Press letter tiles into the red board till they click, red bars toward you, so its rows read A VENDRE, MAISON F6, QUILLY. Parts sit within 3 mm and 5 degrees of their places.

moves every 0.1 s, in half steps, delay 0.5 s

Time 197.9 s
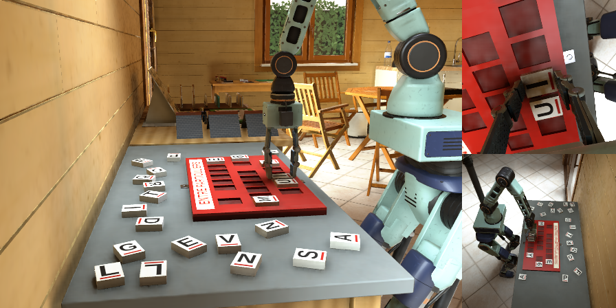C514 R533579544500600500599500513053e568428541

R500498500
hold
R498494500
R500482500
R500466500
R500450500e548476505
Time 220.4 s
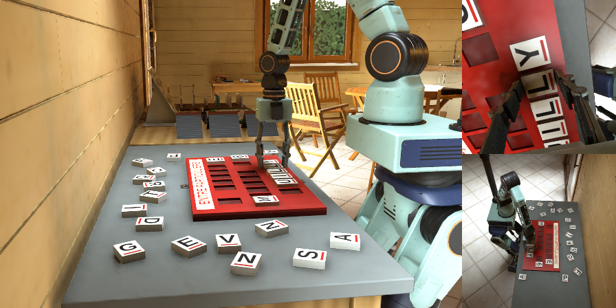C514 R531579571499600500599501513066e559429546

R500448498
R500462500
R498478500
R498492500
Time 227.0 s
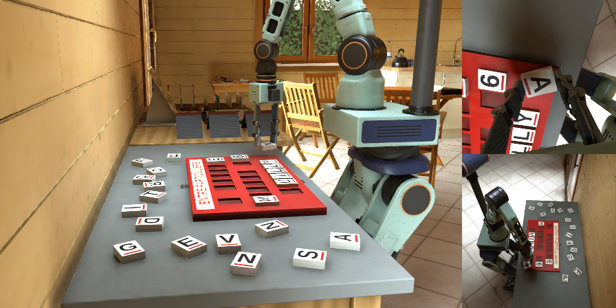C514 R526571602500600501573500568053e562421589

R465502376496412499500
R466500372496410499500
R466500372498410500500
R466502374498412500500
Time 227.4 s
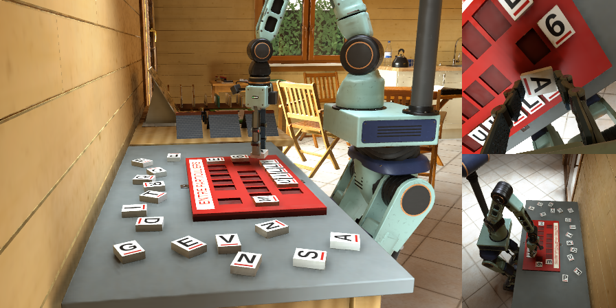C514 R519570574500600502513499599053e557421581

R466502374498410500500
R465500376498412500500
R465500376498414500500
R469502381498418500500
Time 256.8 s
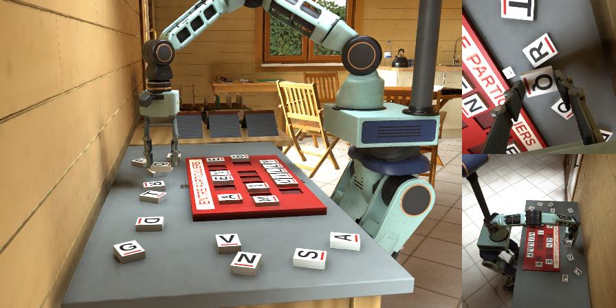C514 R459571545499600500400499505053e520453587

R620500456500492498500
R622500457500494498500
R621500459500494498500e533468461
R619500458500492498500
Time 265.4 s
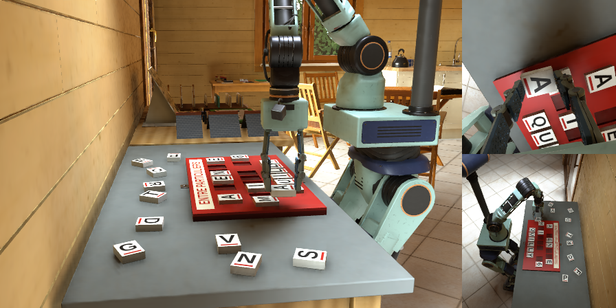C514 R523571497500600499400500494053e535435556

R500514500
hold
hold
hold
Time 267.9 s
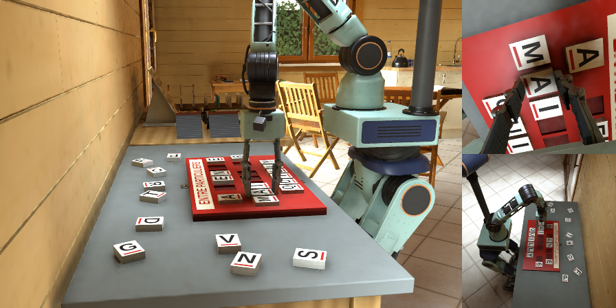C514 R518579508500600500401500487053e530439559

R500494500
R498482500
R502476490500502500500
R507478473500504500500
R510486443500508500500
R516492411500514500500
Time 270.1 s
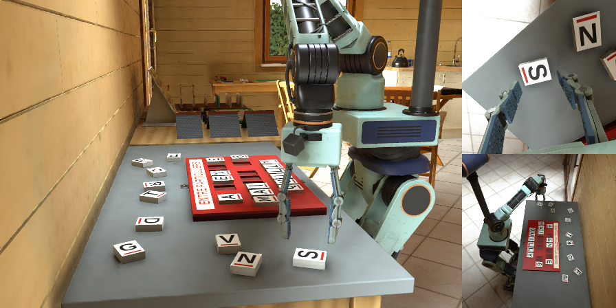C514 R534575429500600500404500528066e539466507

hold
R500514500
R500528500
R500530500
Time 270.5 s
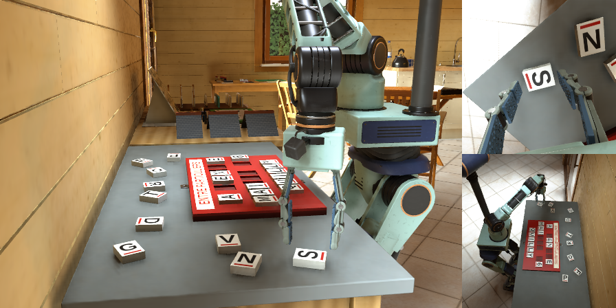C514 R533576429500600500404500528066e539465507

R500524500500500500478
R500514500
R500508500
hold
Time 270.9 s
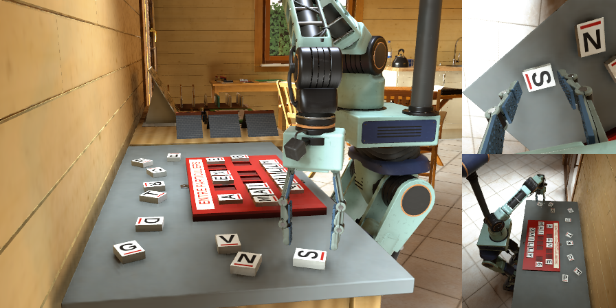C514 R533579429500600500404500528066e539467506

hold
R500480500
R499460504
R497452518500498500500
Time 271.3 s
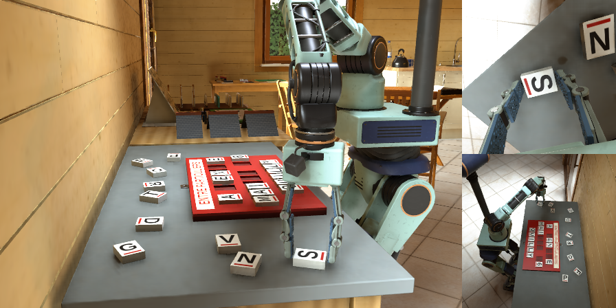C514 R533582429500600500404500528053e539469505

R493458537500496500500
R485470571500492500500
R480482602500488498500e472442576
R476490622500486498500e472442588
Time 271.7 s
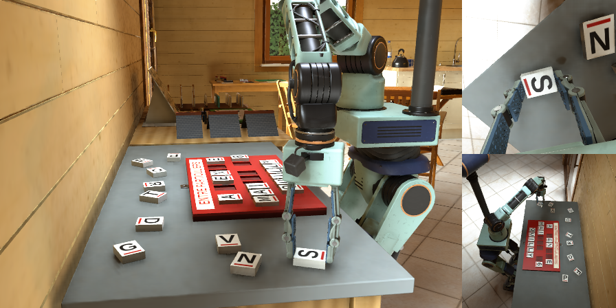C514 R533579429500600500404500528053e539466506

R475494628502486498500e480446588
R477498630502486498500e486450587
R475500628502486498500e491456586
R475502628502486498500e497460585
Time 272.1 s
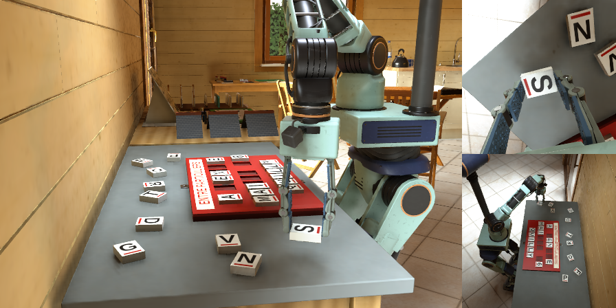C514 R531571440499600499403499523053e536454519

R477500630502486498500e503462586
R477500628502486500500e508466583
R475500628502486500500
R475500628502486498500
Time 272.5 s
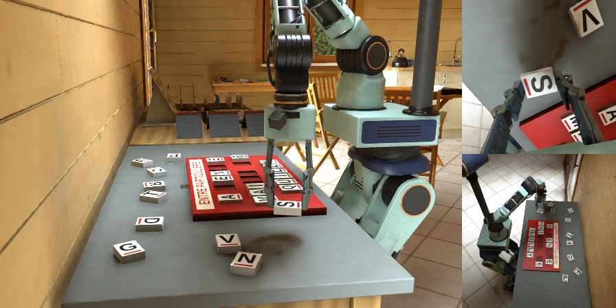C514 R526570468500600499401500513053e533443538

R477502628502486498500
R478502622502486498500
R479502608502488500500
R484506578502492500500
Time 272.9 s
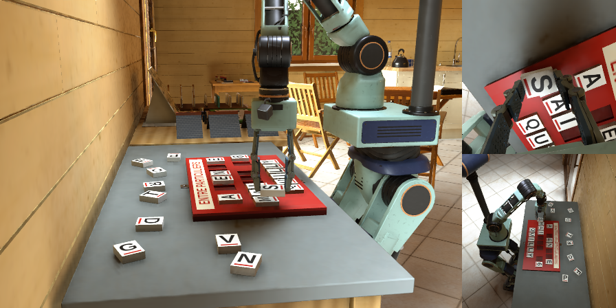C514 R521570496499600499400499502053e535435557

R491508549502496500500
R496514524502498500500
R499518506e484512501
R500514498e486510499
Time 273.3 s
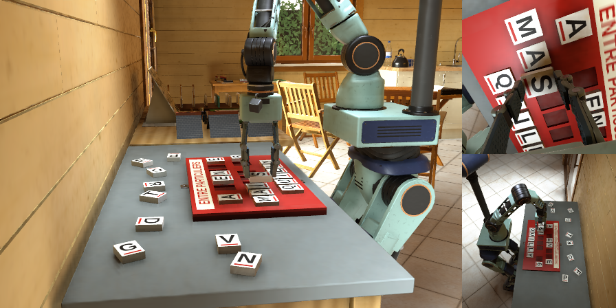C514 R516571524500600499400500491053e540430574

Re496504499
R500500500
hold
hold
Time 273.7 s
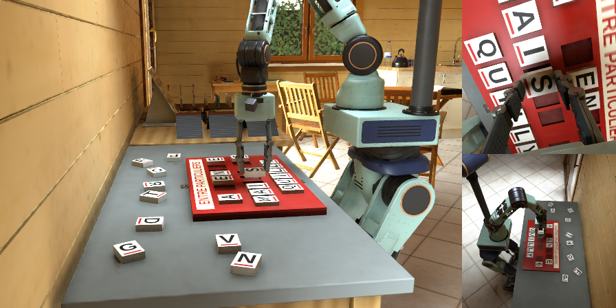C514 R514573534500600500401500488053e539431577

hold
R500510500
R500520500500498500500
R500520500
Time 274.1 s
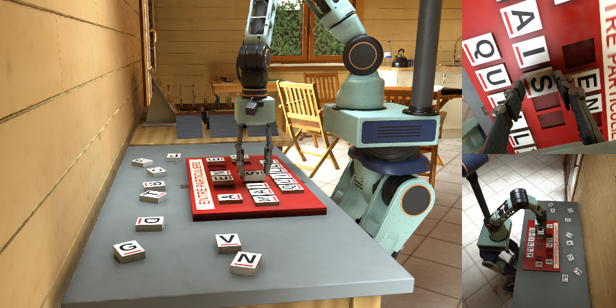C514 R514574533500600500401500488053e538432577

R500516500500500500500
R500516500
R500516500
R500518500
R500520500
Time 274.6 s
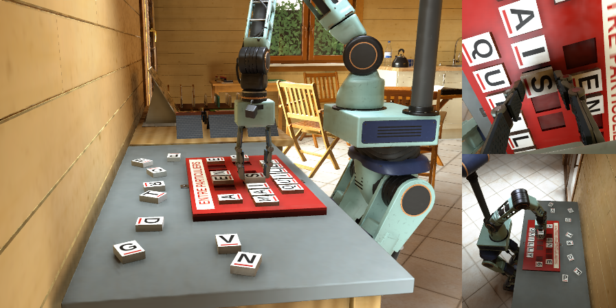C514 R514577533500600500401500487053e536434576

hold
hold
R500510500
R500500500
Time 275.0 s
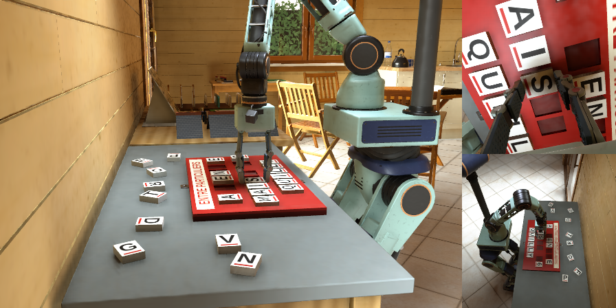C514 R514579533499600500401499487053e534434575

R500498500
hold
hold
R500498500500500500513
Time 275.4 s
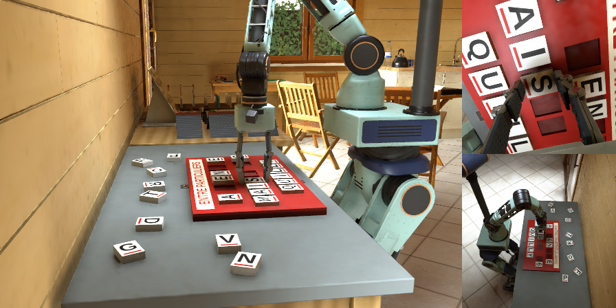C514 R514579533500600500401500487053e535434575

hold
hold
hold
R500494500
R500482500
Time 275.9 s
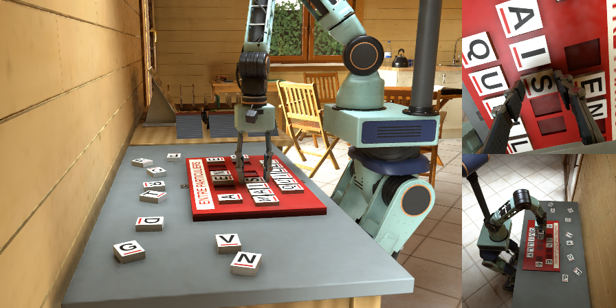C514 R514579533500600500401500487055e535434575

R497476491500504500500
R494480475500512500500
R489486447500528498500
R485490416500544500500
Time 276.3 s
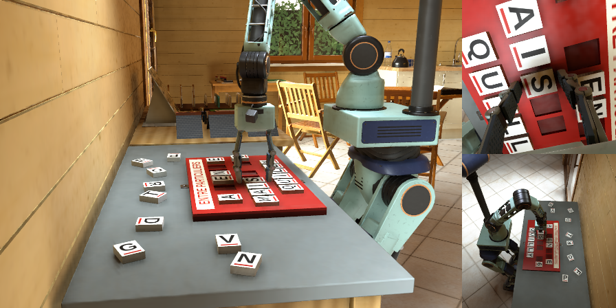C514 R514578533500600500401500487066e535434575

R479494391500556500500
R476498382500560500500
R475500378500562500500
R476500374500564502500
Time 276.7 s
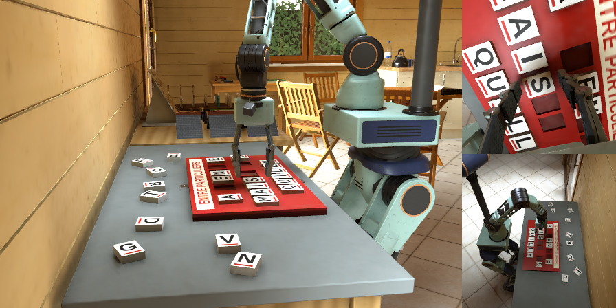C514 R513574528500600500400500498066e537433573

R476500374500564502500e487536414
R477500378500564502500e490540419
R476500376500564502500
R478502376500562502500
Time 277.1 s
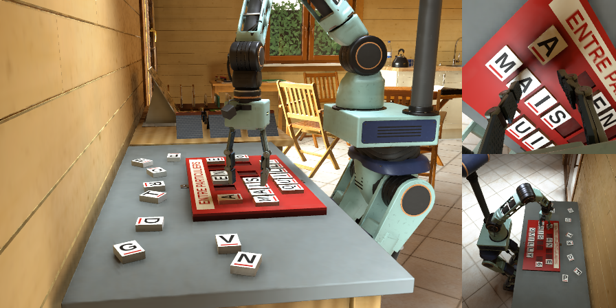C514 R508573502501600500409501541066e532438556

R477502380498562502500
R476506384497560504500
R481508403497548504500
R488512433500532502500
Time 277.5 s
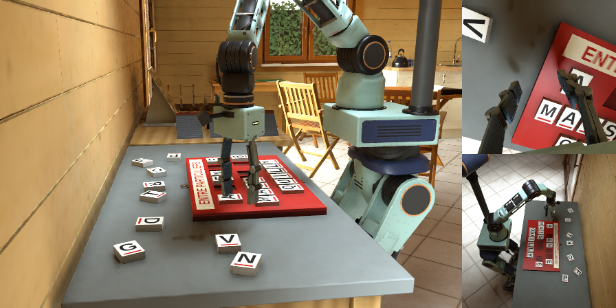C514 R503573475501600501440500580066e530447536

R490510466498518502500
R494506489
R498502500498502502500
R500500502
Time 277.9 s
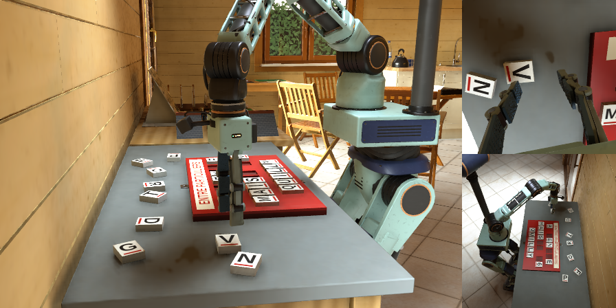C514 R498574450501600501479500598066e531460518

hold
R500506500
R500520500
R500530500500502500500
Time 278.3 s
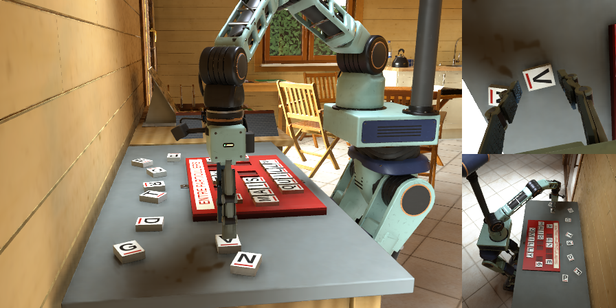C514 R497576446500600500487500599066e532464515

R498530500
R500520500500500500478
R500510500
hold
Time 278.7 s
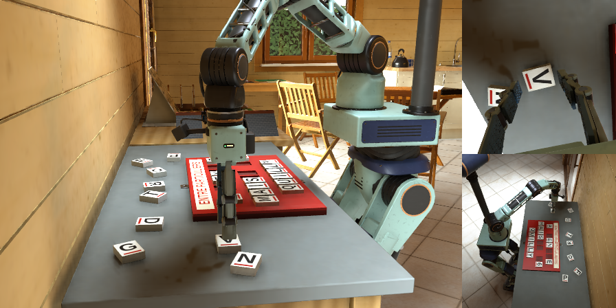C514 R497579446500600500488500599066e532465515

hold
hold
hold
hold
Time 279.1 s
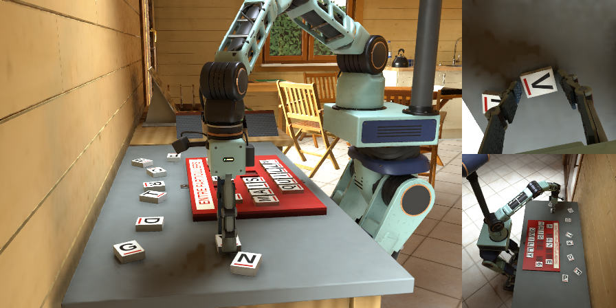C514 R497582446500600500488500599054e531467514

R500480500
R500458502500498500500
R501452518500490500500e497468526
R499460540500478500500
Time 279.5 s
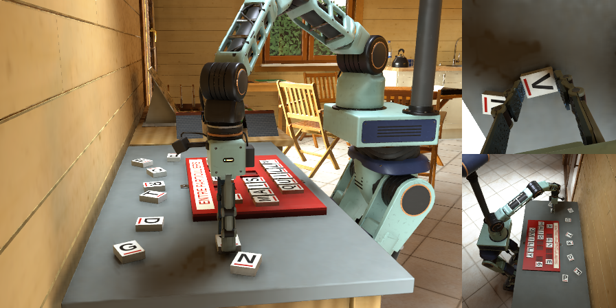C514 R497582446500600500488500599053e531467514

R497472575500458498500
R498482603500442498500
R496490625500430498500
R497494630502426498500
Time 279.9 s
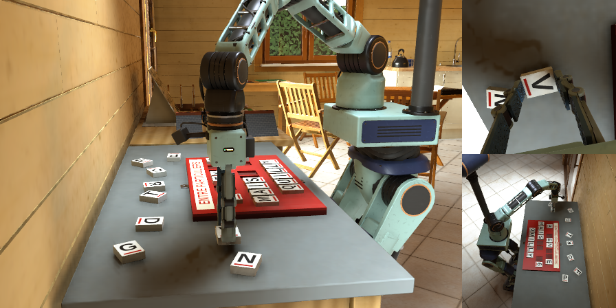C514 R497574449500600500482500598053e531462517

R498498634502424498500e486460601
R498500634502424498500e489468604
R497502631500424498500
R495502629500424498500
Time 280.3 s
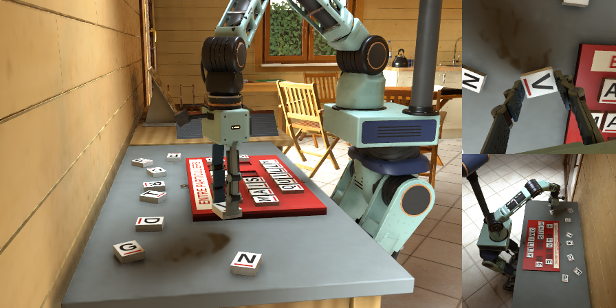C514 R496571468499600499447501585053e529450533

R495502627502426498500
R497504617502434498500
R497506583500452498500
R499508551502470498500
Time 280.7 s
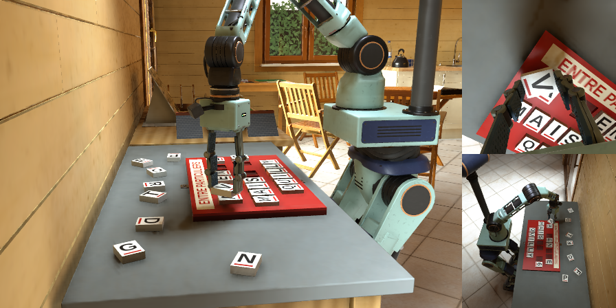C514 R496570497499600499409500541053e528442556

R500514522502484500500
R501520506
R500514500
hold
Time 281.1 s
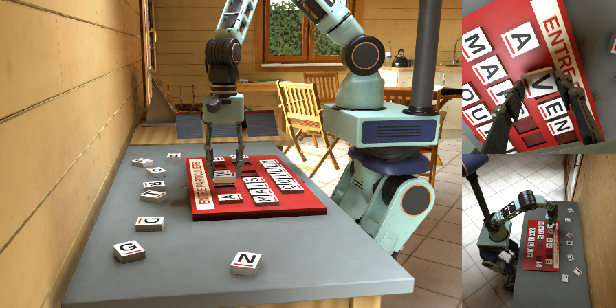C514 R495571522500600499400500494053e529439574

R500500500
hold
R498502502
R498510502
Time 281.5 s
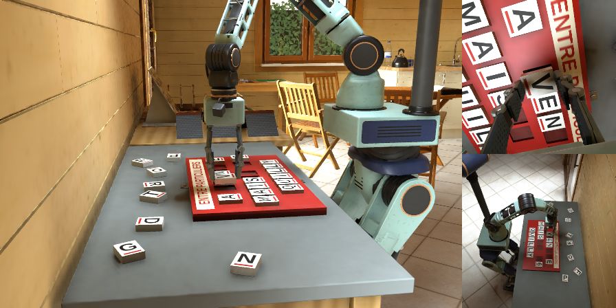C514 R495574525500600500401500487053e528440575

R498518502500502500500
R500520500
R500518498
R500518500
R498518500
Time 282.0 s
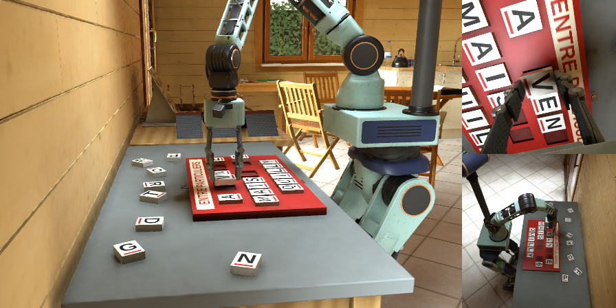C514 R495575525500600500401500487053e528441575

R498518502
R498520502
hold
hold
